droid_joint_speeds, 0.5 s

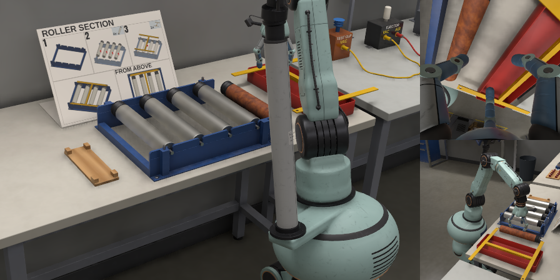R joints 38 8 93 8 70 59, 369 -263 149, 0 1 -100, -16 -99 -1, 79, tips 0 -47 147, 41 24 146, -40 23 147. Torso joints 145. Base. Camera -911 1292 953, 62 -62 -48, -69 -72 4

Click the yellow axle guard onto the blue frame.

[0.33, 0.41, -0.58, 0.04, 0.21, -0.32, 0.45, 0.000, 0.000, 0.000, 0.000, 0.000, 0.000, 0.000, 0.000, 0.000, 0.000, 0.000, 0.000, 0.000]
